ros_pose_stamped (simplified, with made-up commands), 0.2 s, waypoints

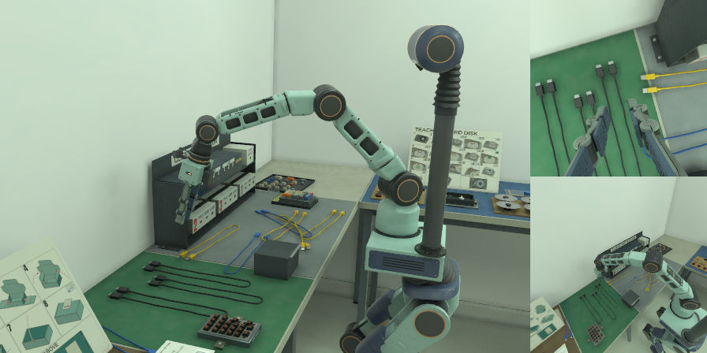R 635 274 987, 29 0 -96, 0 -100 0, 30. Base. Camera -80 1624 1536, 31 -91 -27, -95 -33 2
pose: {position: {x: 0.6348, y: 0.2740, z: 0.9871}, orientation: {x: 0.989, y: -0.001, z: 0.145, w: 0.000}}
gripper: {position: 0.0299}
base: {forward: 0.0000, left: 0.0000, turn_left: 0.000}

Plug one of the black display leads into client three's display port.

pose: {position: {x: 0.6567, y: 0.2755, z: 0.9621}, orientation: {x: 0.988, y: -0.001, z: 0.157, w: 0.000}}
